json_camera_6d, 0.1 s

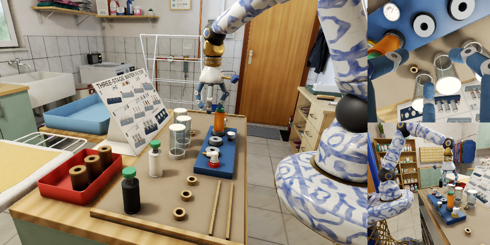R 97 -58 791, -1 93 38, -95 11 -31, 60, tips 0 -38 146, 33 19 147, -33 19 147. Base. Camera 422, 2 -93 -37
{"arm": {"position": [0.097, -0.058, 0.791], "rotation": [0.326, 0.360, -0.874, -0.945, 0.110, -0.307], "gripper": 0.060, "thumb": [0.000, -0.038, 0.146], "index": [0.033, 0.019, 0.147], "middle": [-0.033, 0.019, 0.147]}, "base": [0.000, 0.000, 0.000]}

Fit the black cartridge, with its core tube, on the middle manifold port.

{"arm": {"position": [0.064, -0.038, 0.751], "rotation": [0.383, 0.354, -0.853, -0.923, 0.132, -0.360], "gripper": 0.059, "thumb": [0.000, -0.037, 0.146], "index": [0.033, 0.019, 0.147], "middle": [-0.033, 0.019, 0.147]}, "base": [0.000, 0.000, 0.000]}
